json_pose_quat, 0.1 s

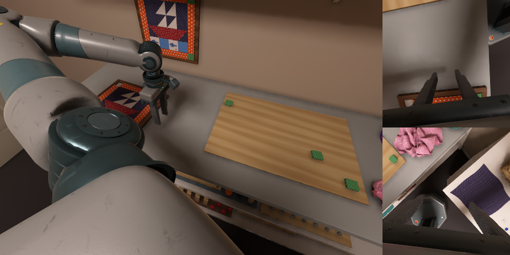R 453 -365 274, 0 0 -100, -32 -95 0, 128. L 296 520 72, -1 0 -100, -87 -49 1, 49. Base. Head 52 50. Camera 100 62 580, 39 51 -77, 79 -61 0
{"right": {"position": [0.453, -0.365, 0.274], "rotation": [0.000, -0.986, 0.164, -0.001], "gripper": 0.128}, "left": {"position": [0.296, 0.520, 0.072], "rotation": [0.000, 0.862, -0.507, -0.005], "gripper": 0.049}, "base": [0.000, 0.000, 0.000], "head": [0.911, 0.873]}

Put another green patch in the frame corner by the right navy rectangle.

{"right": {"rotation": [0.001, -0.986, 0.164, -0.001]}, "left": {"position": [0.361, 0.481, 0.071], "rotation": [0.001, 0.868, -0.497, -0.003]}, "head": [0.910, 0.873]}
